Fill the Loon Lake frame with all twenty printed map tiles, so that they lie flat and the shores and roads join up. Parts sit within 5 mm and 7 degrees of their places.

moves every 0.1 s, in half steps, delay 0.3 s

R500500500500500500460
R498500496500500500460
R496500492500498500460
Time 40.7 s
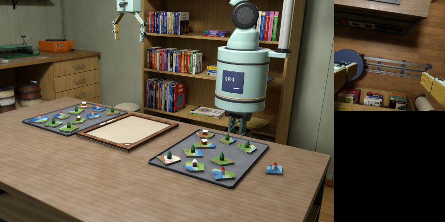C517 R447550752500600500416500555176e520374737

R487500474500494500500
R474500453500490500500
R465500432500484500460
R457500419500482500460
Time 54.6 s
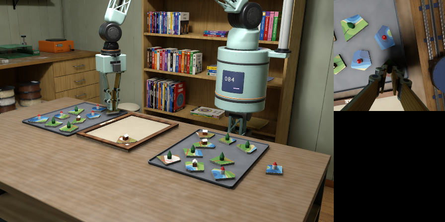C517 R439613632500600500579500562014e485424657

R519480382498460499500
R519494382497462501500
R517502380496462499500
R518504379496462499500
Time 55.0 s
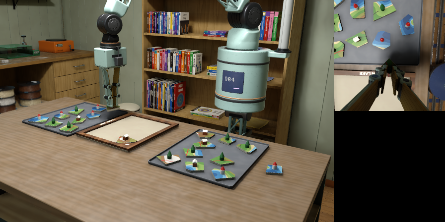C517 R442604611500600502561499579014e494420646

R518502379496462499500
R520502380496462502500
R519510382496460502500
R518520383497462501500
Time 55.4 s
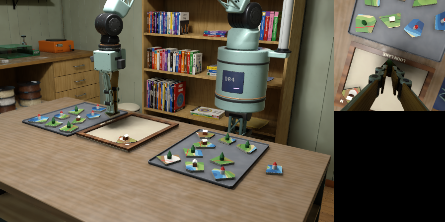C517 R446604585501600502537498593014e500425632

R517530395496466499500
R514536410494472501500
R508534442494480501500
R503526471494490501500
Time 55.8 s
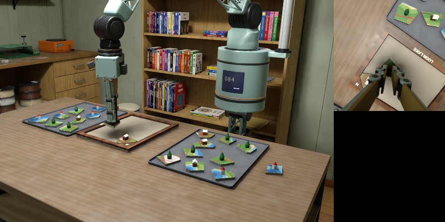C517 R450606560501600502509498600014e506434618

R501514491
hold
R499502502500500500500
hold
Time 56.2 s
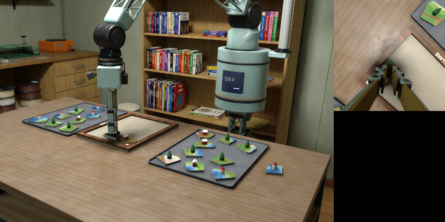C517 R451612549500600500497500600014e507444610

hold
R500502500
R500506500
R500512500
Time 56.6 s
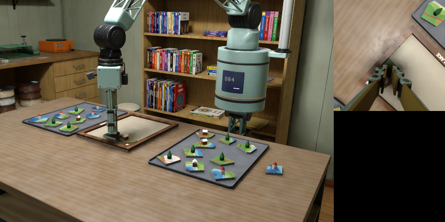C517 R451613550500600500497500600014e507444610

R500514500
R500514500
R501512498
hold
